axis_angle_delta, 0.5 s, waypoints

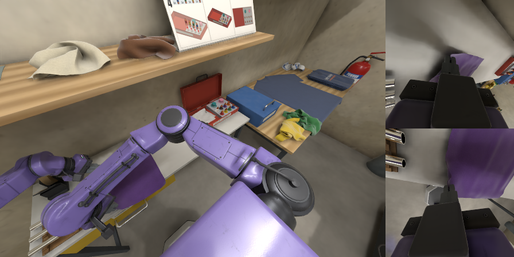R 388 128 48, 22 -13 -97, 41 -89 21, 2. L 585 130 46, 9 -46 -88, 21 -86 47, 2. Base. Head -38 48. Camera 112 -48 616, 53 -41 -74, -62 -79 0

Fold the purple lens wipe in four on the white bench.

right position: 0.8 1.5 -0.2; rotation: 0.34 0.25 -0.91 4.1; gripper: 0.0
left position: 1.6 2.2 -0.1; rotation: 0.95 -0.20 -0.22 7.0; gripper: 0.0
base: 0.0 0.0 0.0
